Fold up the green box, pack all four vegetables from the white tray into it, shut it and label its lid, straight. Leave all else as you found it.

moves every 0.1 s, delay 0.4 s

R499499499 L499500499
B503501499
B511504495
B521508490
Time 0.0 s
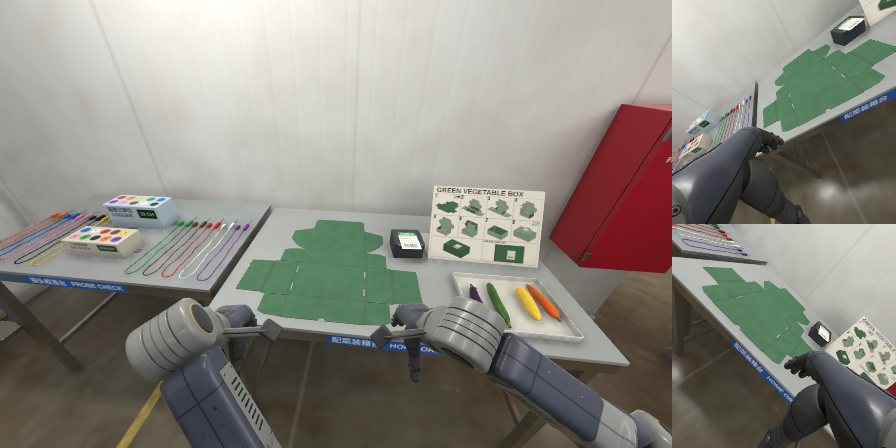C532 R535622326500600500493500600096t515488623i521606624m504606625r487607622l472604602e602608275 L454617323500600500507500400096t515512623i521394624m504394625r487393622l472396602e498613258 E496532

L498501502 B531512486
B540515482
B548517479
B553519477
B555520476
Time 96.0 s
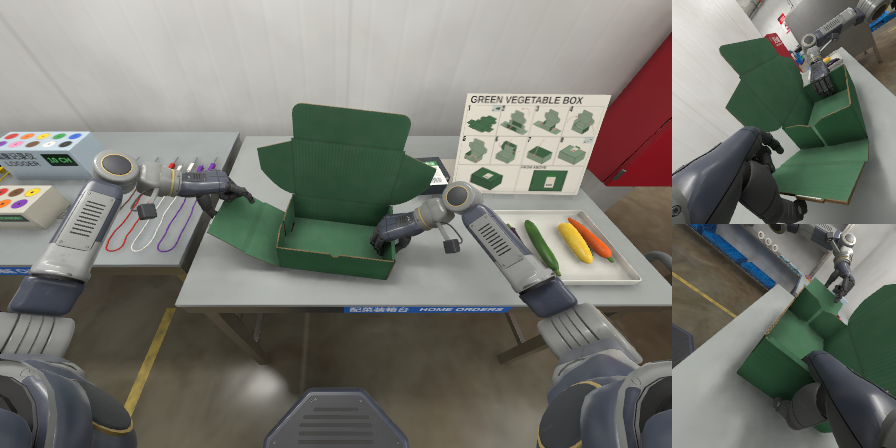C550 R534642345491600501401491509003t516539623i519557624m504558623r488557622l471558609e598605277 L435614361528595513414531460048t518496624i515410625m506457574r490460566l479461560e388595274 E500550

hold
Rt504532483l501499500
Lt500503501i501496501m500500508r500501502
Lt500508501i503492501m499494527r499502517l501502510
Lt500512499i505490500m498462547r497481545l499495532
Rr501496499l500501500 Lt500511498i505490498m498440540r496452552l495467546
Li503493498m499446520r498439534l492438531
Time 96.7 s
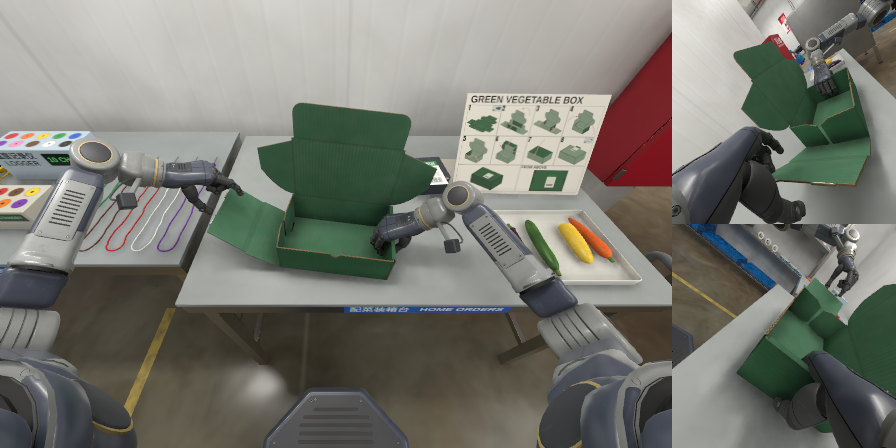C550 R534642345491600501401491509004t516539623i519557624m504558623r488557622l472558609e598605277 L431610362528595513414531460049t515497624i515409625m506457574r490460567l479461560e386590274 E500550

Lt500504499m500475502r500452509l492444509
Rl501500500 Lm500491500r501478499l499472497
Lm500496500r500490498l500491496
Lm500497500r500496499l501496498
R498505499500500500500 L495500499500502500500t500488502i500512502m500509500r500506499l500501501
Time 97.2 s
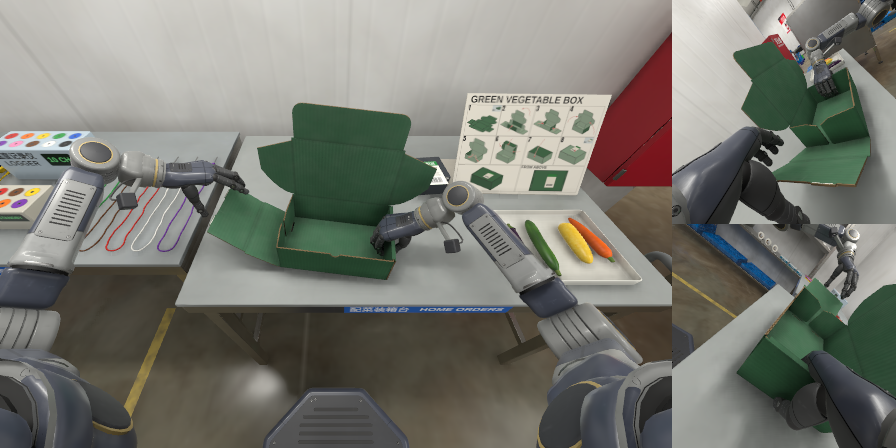C550 R534642345491600501401491509004t516539623i519557624m504558623r488557622l471558609e598606277 L431610362528595513414531460096t515511623i520396624m504403626r487418623l475429609e386590274 E500550

R498505499500500498500 L485501496500507500500t500483502i500516502m500512500r500512500l500505503
R498505500499501496500 L478502495500511499500t500486501i500513501m500512500r500512500l500507503
R497505500499501496500 L476503494501513499500t500497500i500503500m500504500r500505500l500508503
R498505499500500497500 L476504494501513499500t500499500i500502500m500505500r500505500l500502501
R499505499 L477506495500512499500t500498500i501500500m500501500l500502501
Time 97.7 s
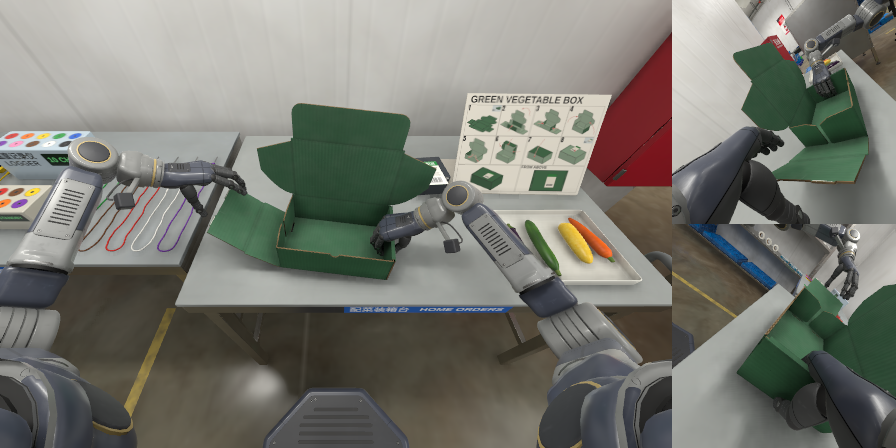C550 R534642345492600501401492509003t516539623i519557624m504558623r488557622l471558609e598605277 L429610361529595513413531462090t515506624i521402625m504399626r488399622l472399604e386590275 E500550

L480510495500511499500t500487500i500505500m500503500
L484514495500509499500t500501500i500499500m500501500
Rt503531484 L488517497500506500500t500490500i500506500m500505500e504494510
L493521498500503501500t500505500i500499500m500501500e503498507
L498523499500502501500t500504499
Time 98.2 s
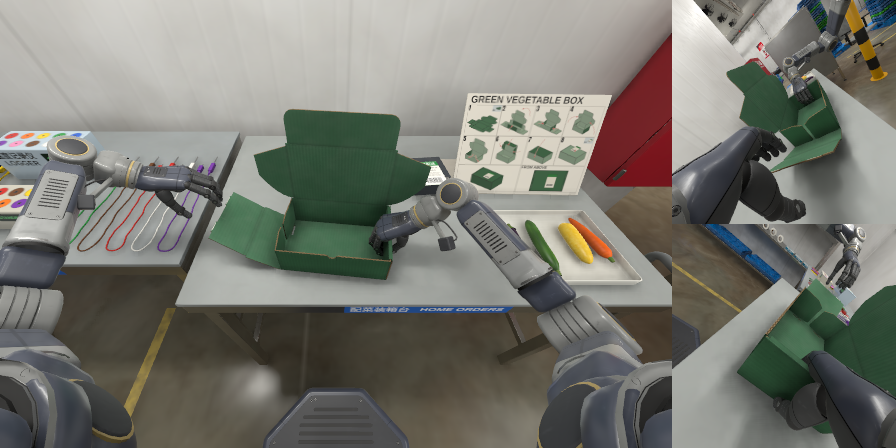C550 R534642345498600501400498509003t516539623i519557624m504558623r488557622l471558609e598604279 L416613358533594506407534484071t515495625i521410626m504408625r488410622l472407608e387586280 E500550

L500523499
L505515499
L515500498500501500500
L523488498500502500500
L525484498500502500500
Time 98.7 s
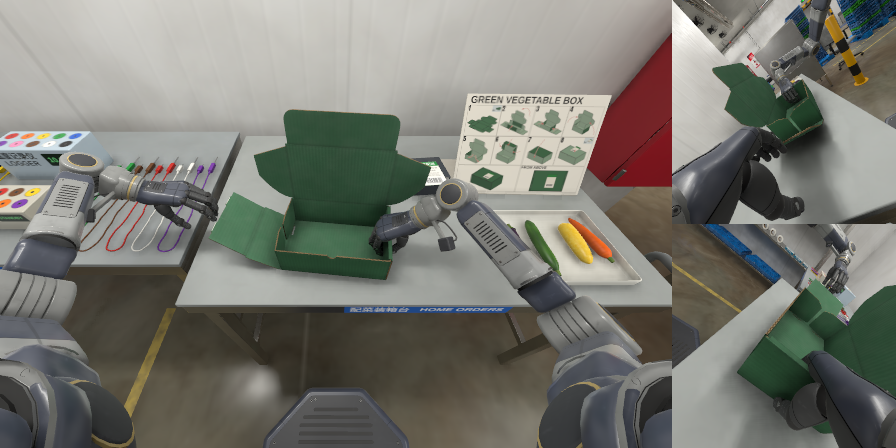C550 R534642345497600501400497509003t516539623i519557624m504558623r488557622l471558609e598604279 L412622357534594504406534492066t515493625i521412626m504411626r488410622l472408608e389585284 E500550

L525484498500502500500
L526484498500503500500e500498502
L527483498500504500500e500495505
L528483498500505500500
L528485498500505500500
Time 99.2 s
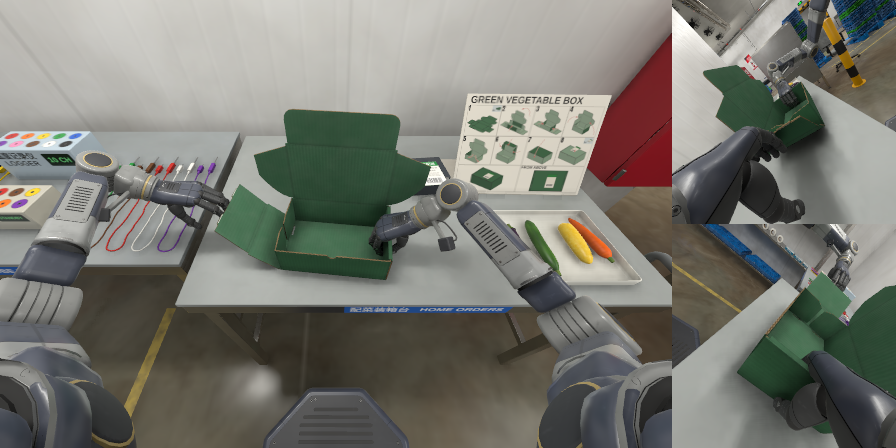C550 R534642345497600501400497509003t516539623i519557624m504558623r488557622l471558609e598604279 L421621356534594502406534495070t515496624i521411626m504411626r488410622l472408608e390588283 E500550

L528489498
L527492498500502499500m501500499
L528494498500503499500
L532496497e505501506
L539501496500501500500m500499500e506504504
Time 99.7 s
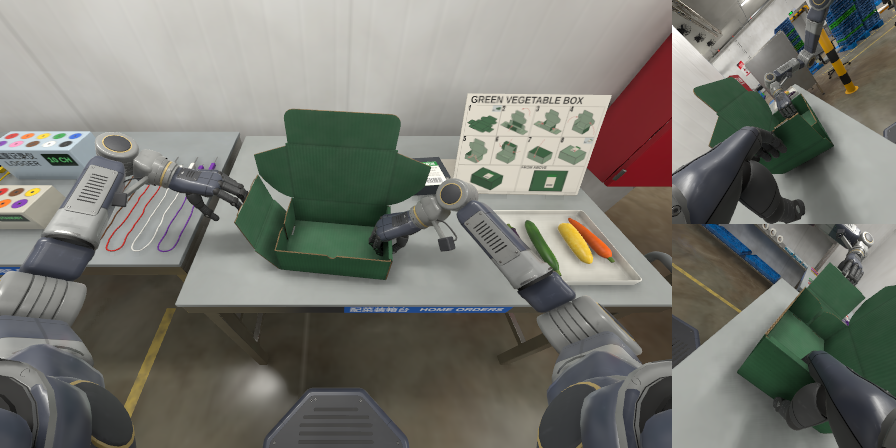C550 R534642345497600501400497509003t516539623i519557624m504558623r488557622l471558609e598604279 L436613355534594500406534502070t515496624i521411626m504411626r488410622l472408608e391587285 E500550

L544507495e509510504
L545513495e511513504
L540518495
L534523496i500497499
Rt502531484i500478489m500497499r500496498 L525525496i500496499
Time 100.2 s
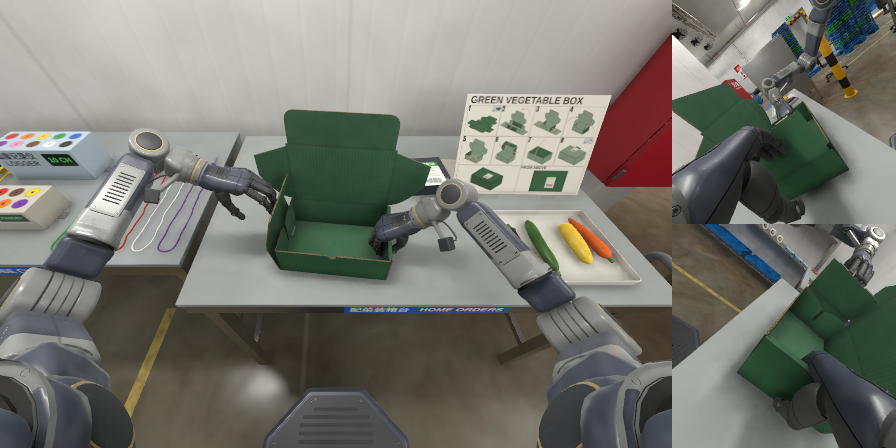C550 R534643345498600501400497509003t516539623i519557624m504558623r488557622l471558609e598604279 L454612353534594498406534505069t515495624i521411626m505411625r488410622l472408608e394589287 E500550

L514521498i500497499
L506514499i500499500m500500501
Ri498479490
Li500501500m499500501
R500505499499500500500 Li500501500
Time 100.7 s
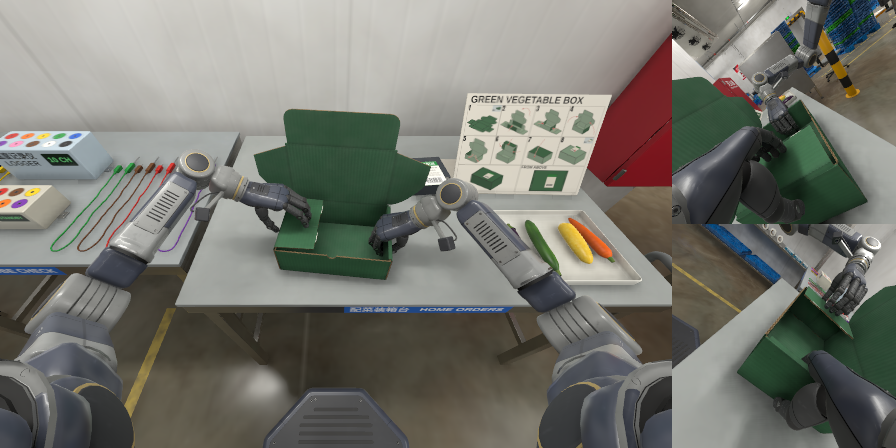C550 R533642345497600501400497509003t516539623i521557624m504558623r488557622l471558609e598604279 L472622351535594498406535505070t515495624i521410625m504411624r488410622l472408608e400597288 E500550

hold
L500501500
L501502500500501503500t500499500i500506500r500505500l500508501
L504505501500502507500
L505507502501502510500i500502500r500505500l500507500e501487512
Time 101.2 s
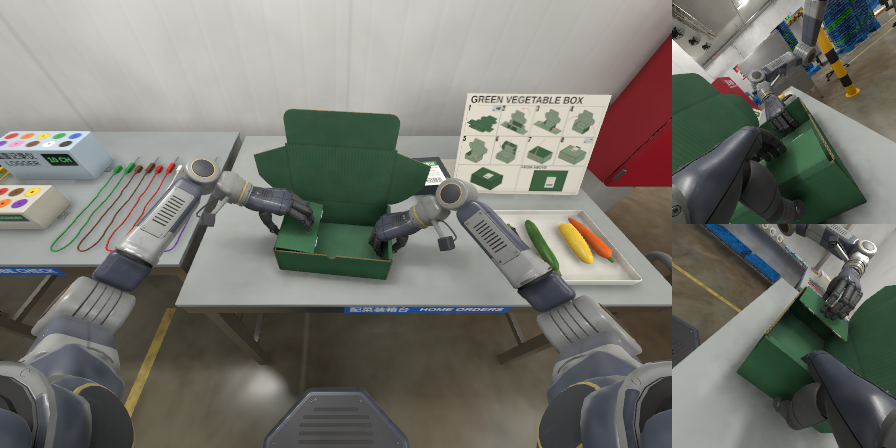C550 R534642345498600501400498509003t516539623i522557624m504558623r488557622l472558609e598604279 L472625351535594499406535505071t515496624i521411625m504410625r488410622l472408608e401599288 E500550

L502507501501502512500t500490500i500503500m501502499r500503500l501500500
L501507499501502512500i500501500l500499500
L500506499501502511500t500490500i500504500m500503500r500503500l500500501
L500506499501502511500t500492500i500505500m500503500r500504500l500503500
L501507498501502512500i500506500m500503500
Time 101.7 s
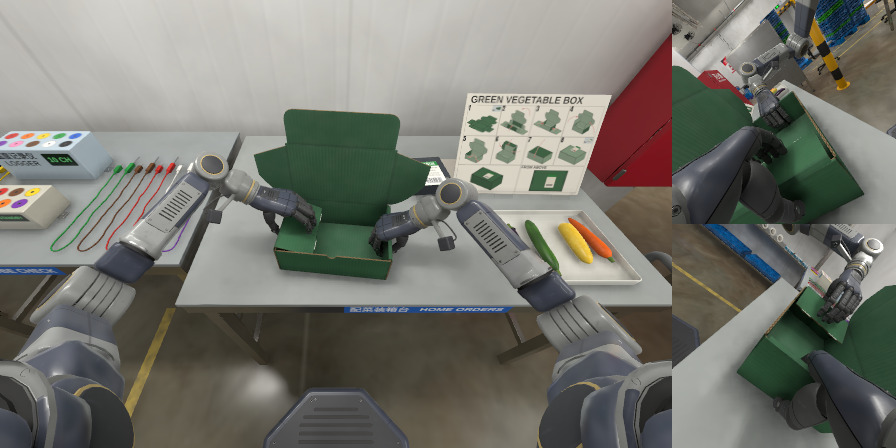C550 R534642345498600501400498509003t516539623i522557624m504558623r488557622l472558609e598604279 L473627352524597499403524508068t515496624i521415625m503410626r488415622l472417609e401596291 E500550

L500507498501501509500t500493500i500506500m500503500r500503500l500503500
L498505499500500504500t501491499i500505500m500504500r500503500l500502500
L498504499t501490499i500505500m500504500r500503500l500503500
L498503500t501489499i500506500m500504500r500503500l500503500
L497503500500501500500t501489499i500507500m500504500r500503500l500503500
